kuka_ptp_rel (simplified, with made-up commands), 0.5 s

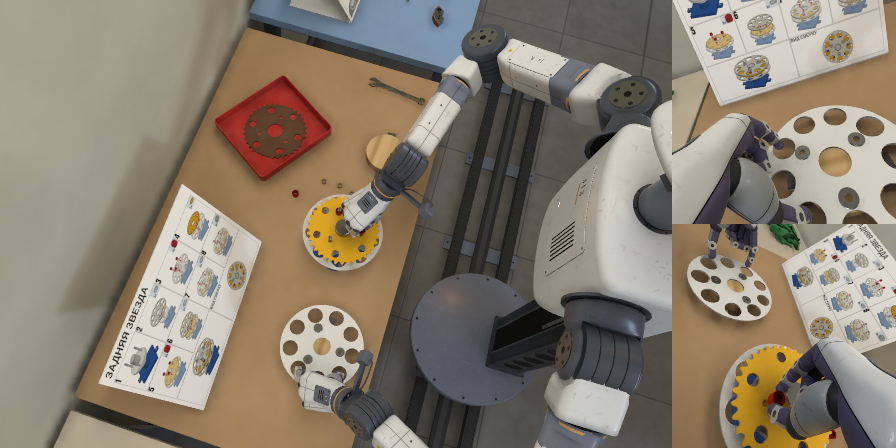R joints 58 34 -84 109 45 -53 28, 473 -5 127, 0 0 -100, 61 79 0, 5, tips 15 32 124, 16 59 126, 7 44 66, -10 42 59, -21 41 54. L joints -2 62 -28 107 36 -34 56, 473 327 56, 6 -34 -94, -99 -17 0, 49, tips 15 -3 124, 15 -90 125, 6 -43 74, -10 -40 66, -22 -39 59. Torso joints 822. Base. Camera 449 434 1321, 7 -34 -94, -96 -29 4

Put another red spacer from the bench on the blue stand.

R: PTP_REL {A1 -0.91, A2 -0.19, A3 -0.25, A4 -0.84, A5 -0.84, A6 0.85, A7 -0.21}
R: GRIP(0.0)
L: GRIP(48.6)
